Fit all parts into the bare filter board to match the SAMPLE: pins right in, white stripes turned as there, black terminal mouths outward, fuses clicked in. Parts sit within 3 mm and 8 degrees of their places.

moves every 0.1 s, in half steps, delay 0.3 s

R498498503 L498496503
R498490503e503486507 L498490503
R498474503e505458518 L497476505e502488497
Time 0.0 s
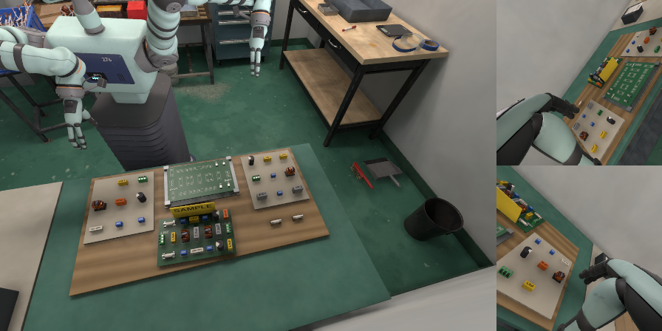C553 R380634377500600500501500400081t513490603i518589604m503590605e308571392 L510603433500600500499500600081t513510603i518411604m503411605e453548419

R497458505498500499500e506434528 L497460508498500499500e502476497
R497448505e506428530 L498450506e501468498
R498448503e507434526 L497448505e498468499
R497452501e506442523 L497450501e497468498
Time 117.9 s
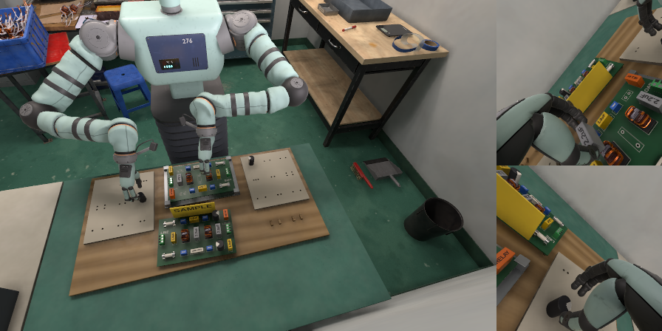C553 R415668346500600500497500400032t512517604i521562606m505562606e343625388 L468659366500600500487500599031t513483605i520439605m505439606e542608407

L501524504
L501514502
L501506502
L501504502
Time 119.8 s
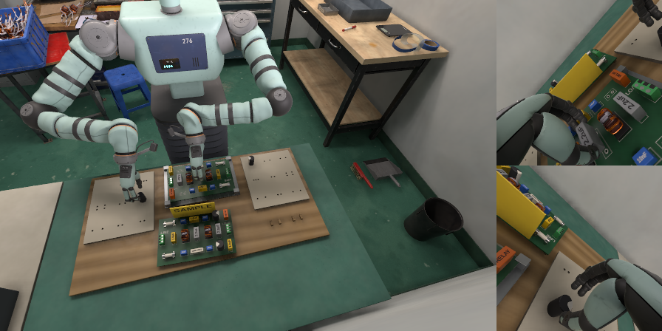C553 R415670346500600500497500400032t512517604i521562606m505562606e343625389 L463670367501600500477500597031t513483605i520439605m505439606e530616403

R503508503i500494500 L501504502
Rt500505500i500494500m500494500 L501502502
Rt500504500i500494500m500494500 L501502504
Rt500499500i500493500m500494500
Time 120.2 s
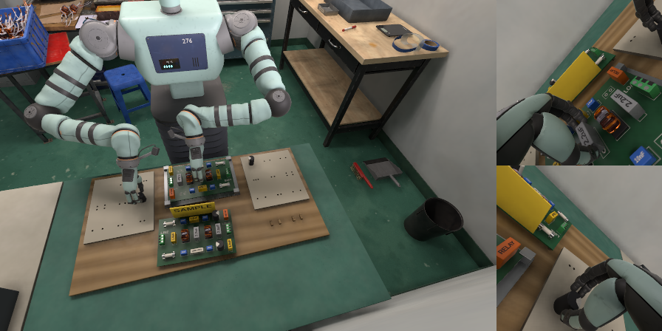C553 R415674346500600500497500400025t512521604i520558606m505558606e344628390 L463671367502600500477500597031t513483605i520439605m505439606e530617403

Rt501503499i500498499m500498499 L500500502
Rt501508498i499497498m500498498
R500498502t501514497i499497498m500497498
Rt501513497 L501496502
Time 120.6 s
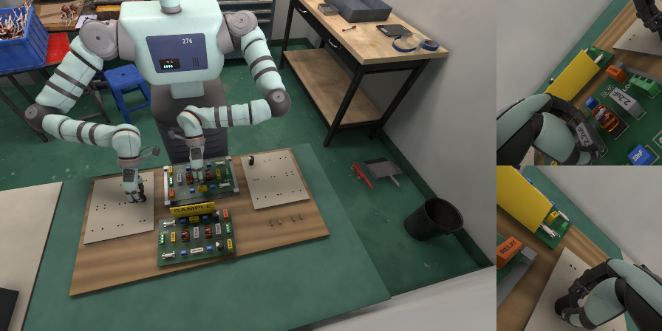C553 R415674346500600500497500400019t512521605i520552606m505553606e344628390 L463672367502600500477501597031t513483605i520439605m505439606e530617403

R501496502i499494498m500495498
R501488502
R501480502
R501470502
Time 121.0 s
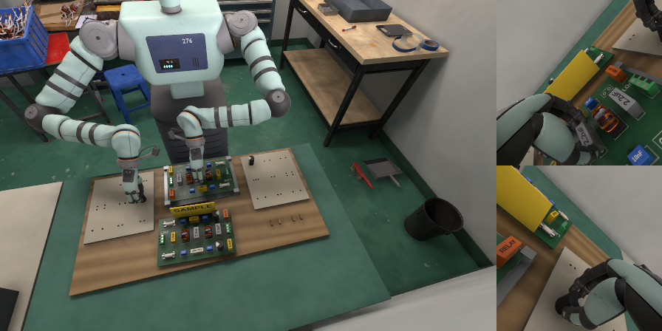C553 R415675346500600500497500400018t513524604i520554605m505554606e344628390 L462672367502600500477500597031t513483605i520439605m505439606e529617403

R501464502 Lt499489498i499506499m501506498
R501476502
hold
hold
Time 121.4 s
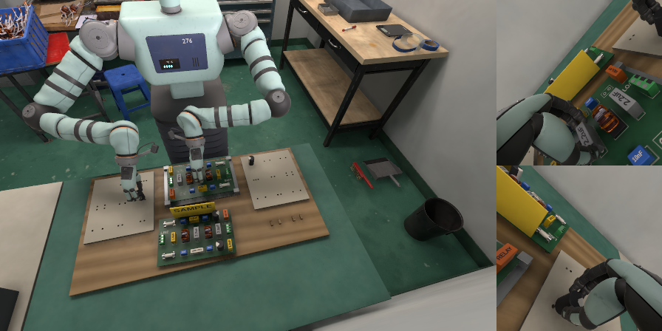C553 R415670346500600500497500400017t513523604i520553605m505554605e343627389 L462672367502600500477500597031t513483605i520439605m505439606e529617403

hold
R501482504498494500500 L501500502
R504470507498486500500 L501502502t501491498i499504499m500505498
R509468512500472500500 L501502504t500497500i500501500m500502500
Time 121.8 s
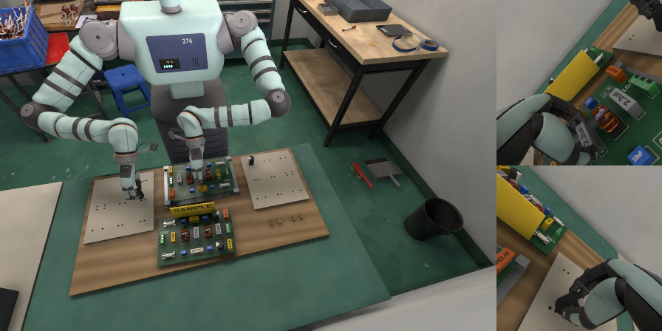C553 R415668346500600500497500400017t513523604i520553605m505554605e343626389 L462672367502600500477500597031t512483605i520439605m506439606e529617403

R516472518502454500500 Lt500501500i500499500m500499500
R520482521502440500500 L501498502t500501500i500499500m500498500
R521492523500432500500 L501494502t500502500i500498500m500498500e501490496
R521496525500428500500 L501482502t500502500i500497500m500498500
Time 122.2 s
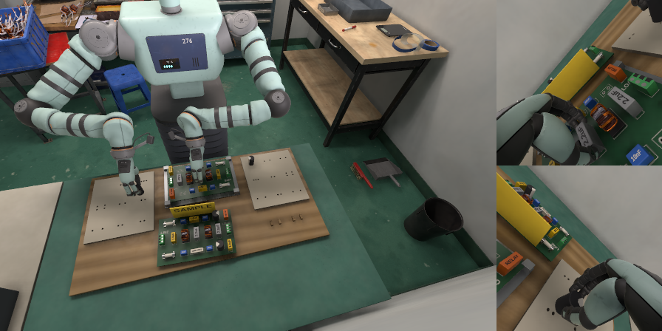C553 R417663347500600500514500401017t513523604i520553605m505554605e341622388 L462673367502600500477501597033t512484605i520439605m506439606e529618403

R523496526500426498500 L501466502t500504500i500495500m500495500
R523496526500426498500 L509458506i500496500m499496500
R523498526500428500500 L522456511t501498500i500501500m499501500
R525498526502428500500 L548468521t501493499i500504499m499505499
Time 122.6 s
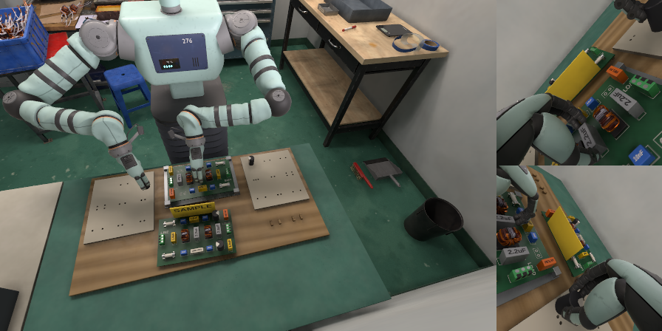C553 R421662352499600500561501421017t513523604i520553605m505554605e336617390 L463671367502600500477501597037t512486605i520436605m506436606e530616403

R525496526502426499500 L578486535t501496500i500502500m500503500
R525496526500426498500 L600496546t500498500i500501500m500501500
R525496526500428500500 L613500553t500495499i500503500m500503499
R524498528500428500500 L616504556502500500500t500499500i500501500m500501500
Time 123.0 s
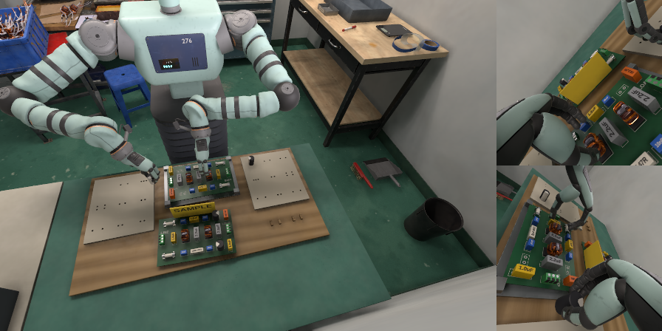C553 R426662358499600500594501466017t513523604i520553605m505554605e335613389 L470663370501600500477501597035t513484604i520436605m505437605e536611404

R523498526500428500500 L614510555t500501500i500501500e595468604
R523496526502428500500 L604514549
R523496526502426500500 L587514541500500500500
R521498525500426500500 L557512528
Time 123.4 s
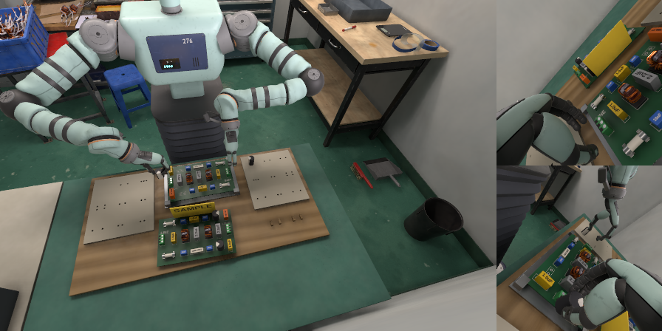C553 R431662363500600499598501521017t513523604i520553605m505554605e341612384 L495664381501600500477500597031t513482604i520438605m505438605e558608421

R521498525500428500500 L527508515
R519498523500430502500 L509504506
R519498523500428502500
R521496525500430500500
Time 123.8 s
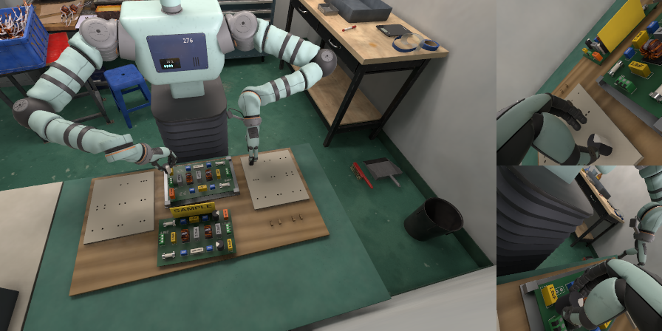C553 R436662368500600499571500570017t513523604i520553605m505554605e352614377 L511667389500600500477500597033t513484604i520438605m505438605e571602440

R519498525498436500500 L500496502
R514506520498450500500
R509514514500466500500
R504516509500480500500
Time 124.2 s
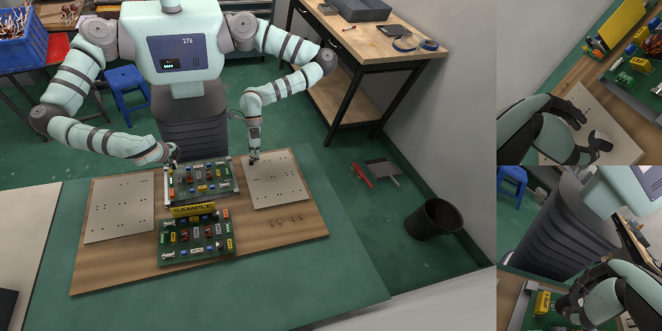C553 R441662373501600499524500597017t513523604i520553605m505554605e367613371 L512668389501600500477500597033t513484604i520438605m505438605e571602442

R499516504
R498512501
R498506501
R500502502
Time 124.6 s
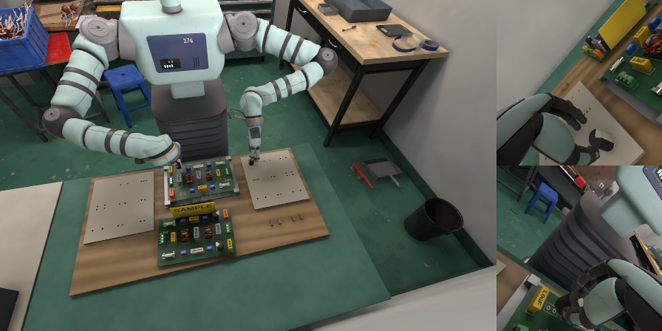C553 R443665376501600499501501600017t513523604i520553605m505554605e375614370 L512668389501600500477500597033t513484604i520438605m505438605e571601442

R500502502
hold
hold
hold
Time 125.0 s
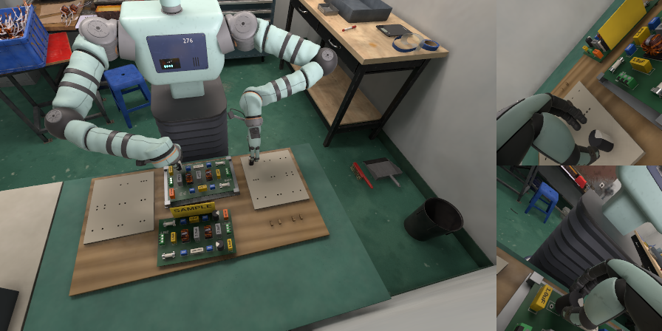C553 R443667376501600499501501600017t513523604i520553605m505554605e376616370 L512668389501600500477500597033t513484604i520438605m505438605e571601442

hold
hold
R496498501 L496498501
Rt500512497i499495499
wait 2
R498500501 L498508501
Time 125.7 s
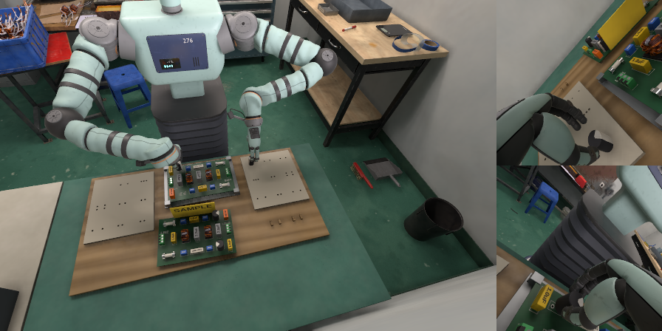C553 R443668376501600499501501600017t513523604i520553605m505554605e376616371 L511668389501600500477500597033t513484604i520438605m505438605e571602442

R498504501498500501500 L498518501
R498506501 L497522503
R500506502 L497520503t500498500i500503500m500503500
R500504502 L498514501t500496500i500505500m500505500
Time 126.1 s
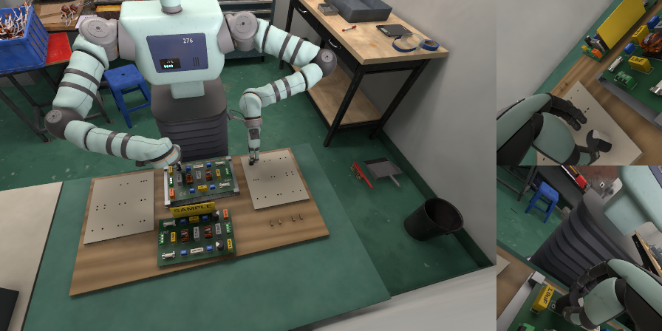C553 R442668375501600499501501600017t512524604i520554606m505554605e375616371 L511670389501600500477500597033t513484604i520438605m505438605e571603442

R498504501 L498508501t500496500m500505500
R498504501 Lt500496500i500505500m500505500
R498502501 Lt500496500i500505500m500505500
R498500501 L500498502t500496500i500505500m500505500
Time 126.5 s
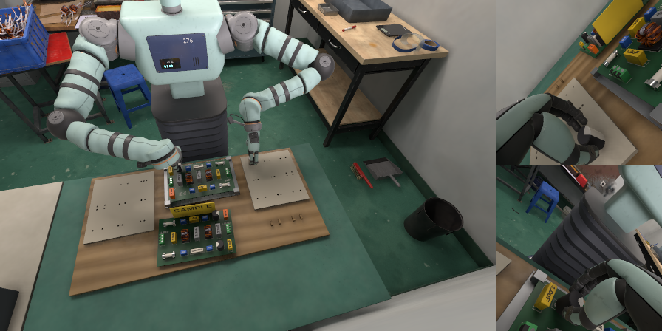C553 R443670375500600498501502600017t512524604i520554606m505554605e376617371 L511674389501600500477500597028t513481604i520441605m505441605e570606442

Lt500496500i500505500m500506500
Lt500499500i500501500m500501500
R500498502 Lt500495498i499502499m500502498
L498498501t501490497i499503498m500503497
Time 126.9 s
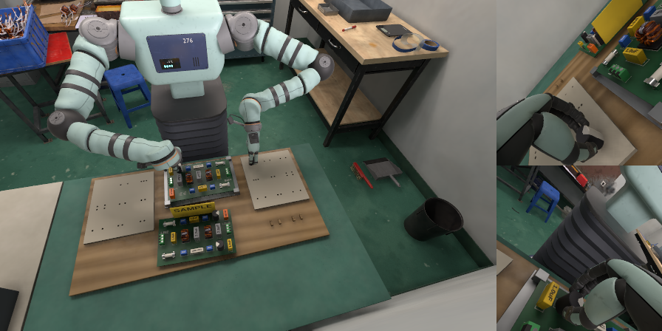C553 R442671375500600498501502600017t512524604i520554606m505554605e376618371 L511674389501600500477500597020t513478605i520446605m506446606e570606442

L498496501t501488497i499504499m500505498
L498490501t501490498
L498480501i499505499
L498470501m499506498
L500466502502500500500e505472497
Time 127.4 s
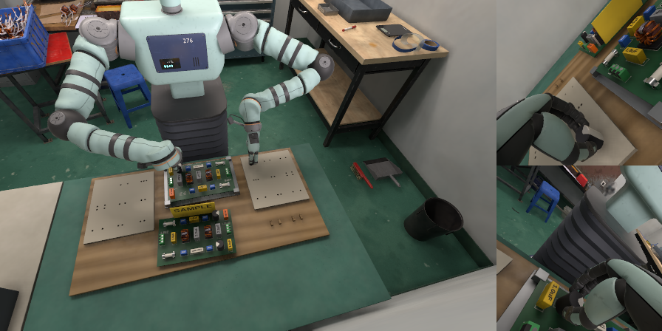C553 R443671375500600498501502600017t512524604i520554606m505554605e376618371 L511674389501600500477500597018t513477604i520446605m506446605e570606442

L500476502e503478497
Le500494498
hold
hold
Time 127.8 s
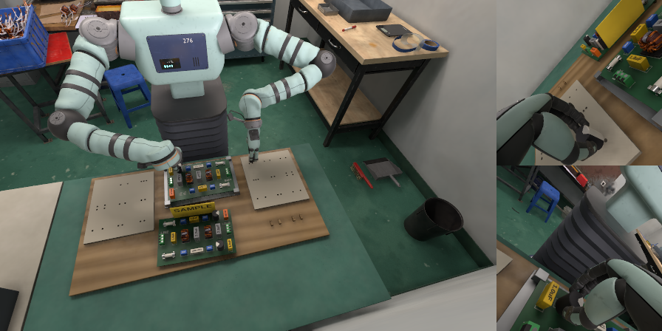C553 R443671375500600498501502600017t512524604i520554606m505554605e376618371 L511669389500600500477500597018t513477604i520447605m505447605e571602441

R498500501
R498502501t501508498i500495499m500496499
Rt500503500i500498500m500499500
R500500502t500499500i500501500m500501500
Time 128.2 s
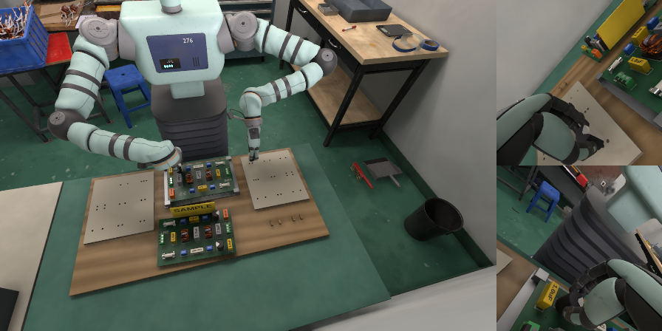C553 R443671375500600498501502600017t512524604i520554606m505554605e376618371 L511668389500600501477499597018t513477604i520447605m505447605e571602441

Rt500499500i499502500m500501500
R498494501t500498500i499502500m500502500 L498494501
R498482501t500498500i500503500m500503500 L492482498
R494466501500504500500t500496500i500504500m500504500 L483468492
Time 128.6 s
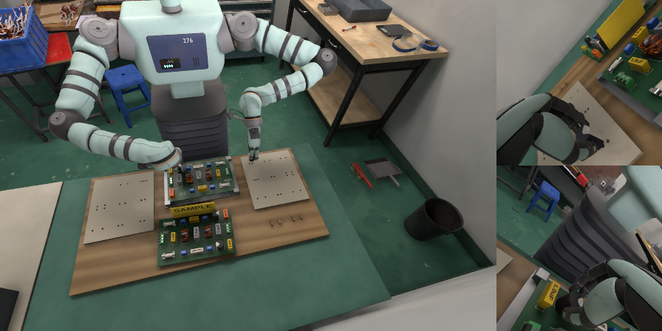C553 R443672375501600498501502600019t512523605i520554606m505555606e376618371 L511668389500600501477499597018t513477604i520447605m505447605e571602441

R482446496500512500500t500498500i500504500 L462452479
R466432486500522498500t501500500i500502500m500501500 L438438465498500501500t500490497m500505498
R443430472500538498500t501495500i500505500m500505500 L417438452e448486406
R422434465502554500500t501490500i500510500m500511500 L404448443
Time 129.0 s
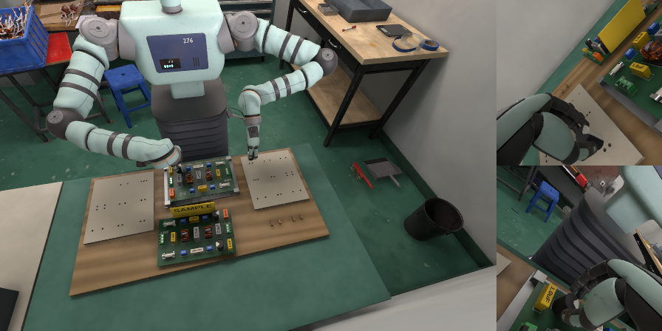C553 R442668375500600498503502600025t512520605i520557606m505558606e375616371 L510665388500600501477499597018t513477604i520447605m505447605e570600439

R411450461504562501500t500484500i500515500m500516500 L399470442500502500500
R407470458502566500500t500482499i500518499m500518499 L399492442498502500500
R405486457502568500500t500481499i500518499m500518499 L401510442
R407496458502566500500t500484498i500515498m500515499 L401524442498502501500
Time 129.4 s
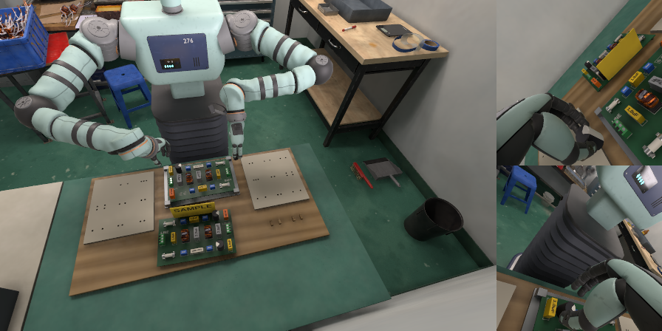C553 R431653370500600498531502595035t513516605i520564606m505563606e358606372 L493653377500600500477500597018t513477604i520447605m505447605e559598420

R409504456502566500500 L402534442
R411508459502564500500 L406538443
R422512463500556500500 L419538452
R439514471500546500500 L435536462495502503500
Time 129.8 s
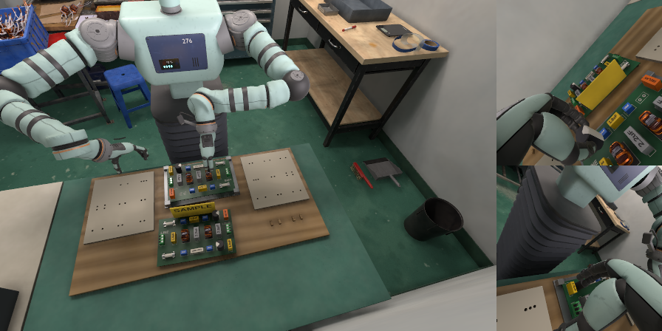C553 R410650360500600499574500568079t513494604i520586605m505585605e336600384 L470655364500600500478500598018t513477604i520447605m505447605e538602403

R463510483500530502500 L460528476
R483506494500514502500 L484518488
R496500499500506500500 L499510498
L502506500t499491498
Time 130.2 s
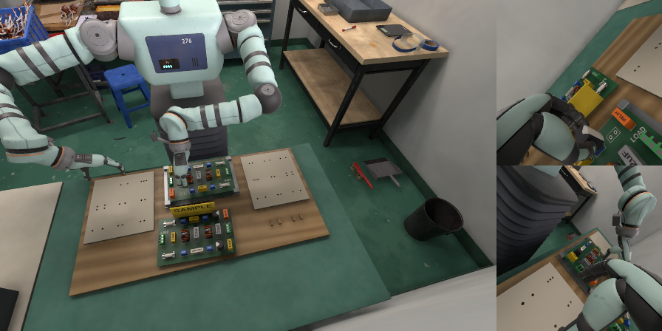C553 R392653351501600501595499530081t512489603i520589604m505589605e325597396 L451664352500600499479500598018t513477604i520447605m505447605e519609397

L501504502
L501502502
L501500502
hold
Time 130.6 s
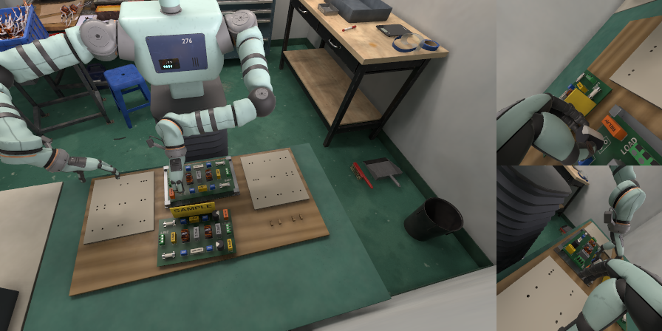C553 R390654350500600501597500523081t512489603i520589604m505589605e324596398 L449667351499600498479501598018t512477604i520447605m505447605e516612397

hold
hold
hold
R503496503 L503498503
R505496503 L505496503
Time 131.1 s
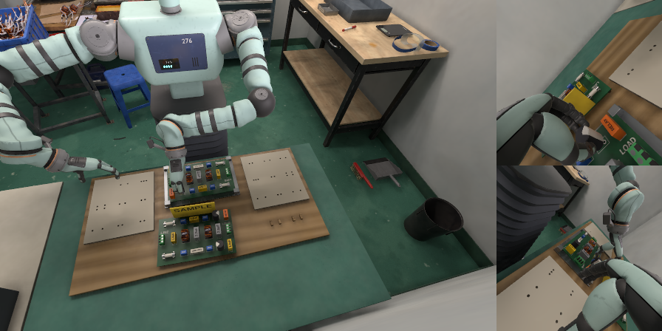C553 R390654350500600501597500523081t512489603i520589604m505589605e324596398 L449668351499600498479502598018t511477604i520447605m505447605e516612397

Lt501490498
hold
hold
hold
hold
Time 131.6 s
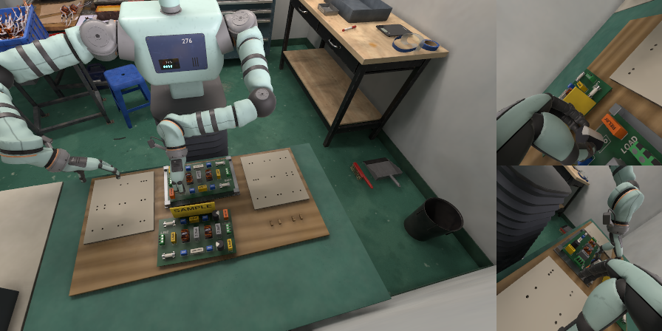C553 R390654350500600501597500523081t512489603i520589604m505589605e324596397 L449668351499600498479502598018t511477604i520447605m505447605e516612397

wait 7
Lt502490497
hold
L501500502500496500500
L500504502500488500500
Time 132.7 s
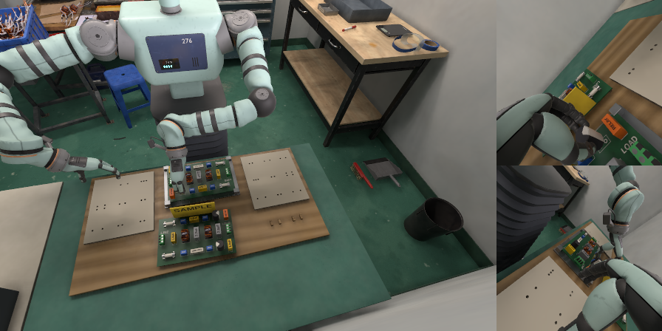C553 R390654350500600501597500523081t512489603i520589604m505589605e324596397 L449667351499600498479502598018t512477604i520447605m505447605e516612397

L500504502500488498500
L501506502
L501506502
L501504502
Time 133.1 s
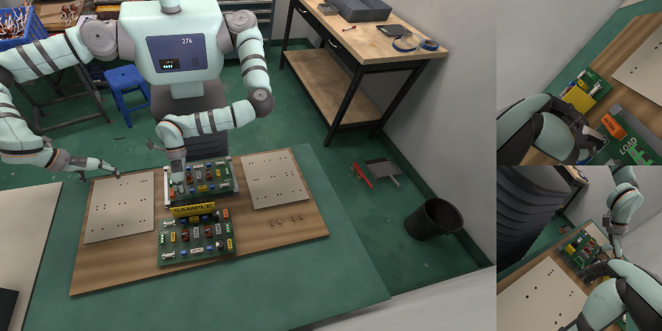C553 R390654350500600501597500523081t512489603i520589604m505589605e324596397 L449668351499600498474501597018t512477604i520447605m505447605e515613397

L501502502
L501502502
L501502502
hold
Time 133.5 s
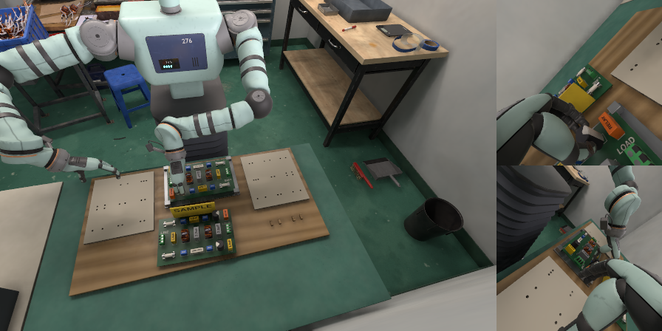C553 R390654350500600501597500523081t512489603i520589604m505589605e324596397 L449670351500600499473501596018t512477604i520447605m505447605e514614397

hold
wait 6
L501500502
L501502502t500493499i500504499m500503499
Lt500498500i500501500m500501500
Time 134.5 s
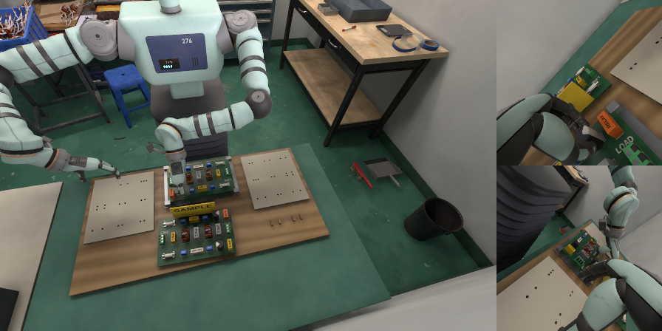C553 R390654350500600501597500523081t512489603i520589604m505589605e324596397 L449671351500600499473501596018t512477604i520447605m505447605e514614397

L501500502t500501500i500499500m500499500
Lt500501500i500498500m500499500
L501496502t500502500i500498500m500498500
L503480505t500502500i500497500m500497500e503484495
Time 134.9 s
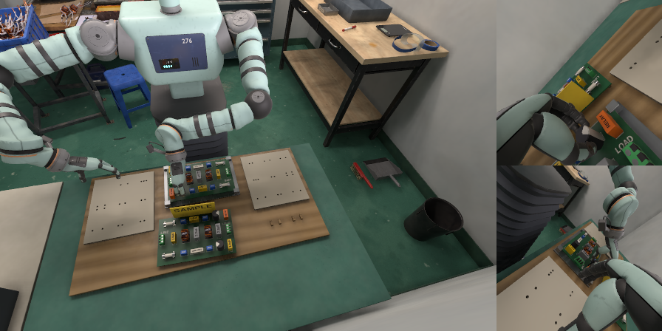C553 R390654350500600501597500523081t512489603i520589604m505589605e324596397 L449672350500600498473501596019t512478604i520447605m505447606e513615397

L507464506500502502500t500503500i500497500m500497500
L524446512500512500500t500501500i500496500m500496500
L545432521500524500500
L572436533502538500500t501505500i500492500m500492500
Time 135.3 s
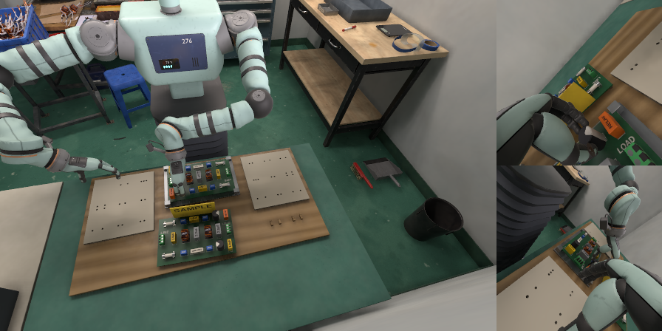C553 R390654350500600501597500523081t512489603i520589604m505589605e324597397 L450669351500600498473501596024t512480604i520444605m505444606e514613397

L599448543502552500500t501511500i500488500m500488500
L611470550502560499500t500516500i500484500m500484500
L615488553502562499500t500518500i500483500m500482500
L615496551502564499500t500519499i500485500m500482499
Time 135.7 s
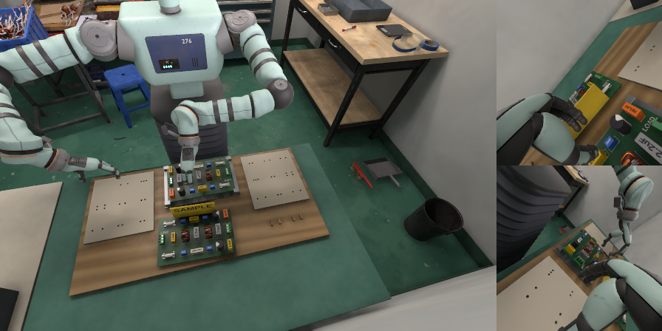C553 R390654350500600501597499523081t512489603i520589604m505589605e324596397 L462657356499600499496501600033t513483604i520438605m505438606e529606399

L615498551502564499500t500515499i500486499m500485500
L615498553502564500500
L613498551502562500500m500496500
L603498544500554500500
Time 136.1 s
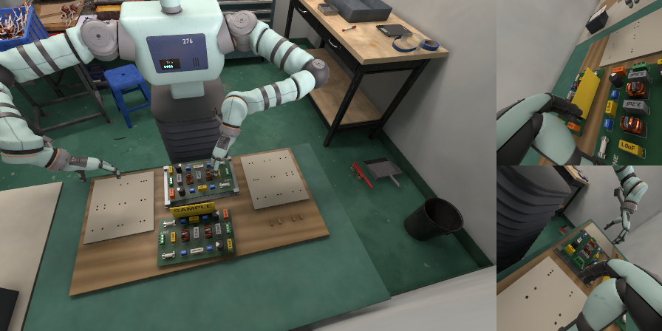C553 R390654350500600501597500523081t512489603i520589604m505589605e324597397 L487654367500600500543500590075t513505604i520417606m505416606e559600420

L586498536500544500500
L554496523500530500500
L528496513501516502500
L511498505502508500500
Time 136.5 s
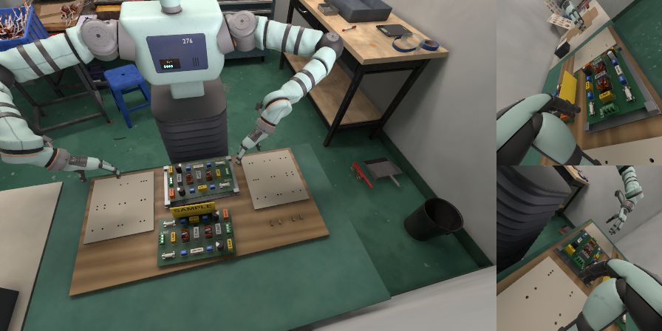C553 R390654350500600501597500523081t512489603i520589604m505589605e324597397 L510654377501600499577500564081t512510603i520413605m505410606e572590443

L503498503
hold
hold
hold
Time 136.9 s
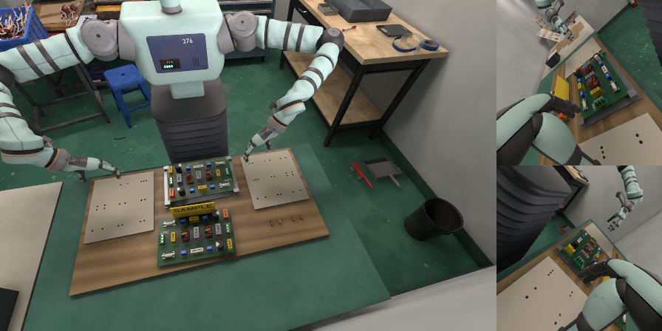C553 R390654350500600501597500523081t512489603i520589604m505589605e324597397 L516654379500600500584500554081t512510603i520413605m505410606e574588449

hold
hold
hold
L500498502
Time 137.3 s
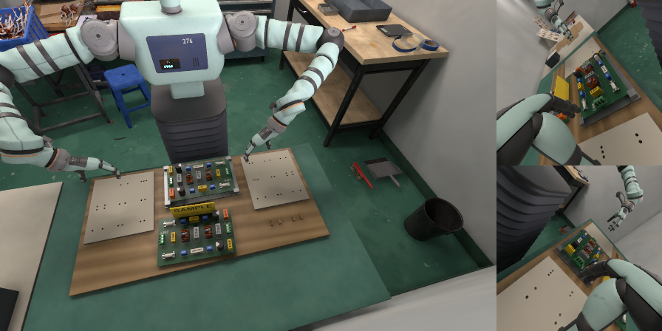C553 R390654350500600501597500523081t512489603i520589604m505589605e324597397 L516654380500600500584500554081t512510603i520413605m505410606e574588449

hold
hold
hold
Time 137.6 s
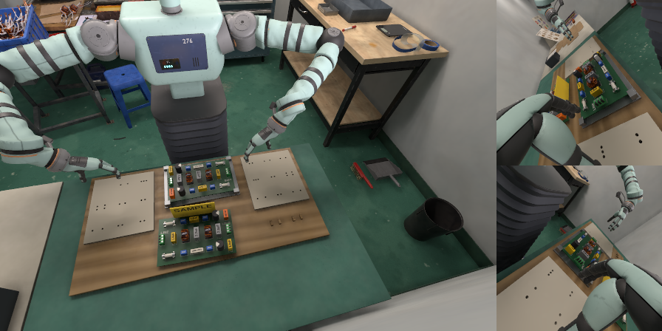C553 R390654350500600501597500523081t512489603i520589604m505589605e324597397 L516654379500600500584500554081t512510603i520413605m505410606e574588449

hold
hold
hold
hold
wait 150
done
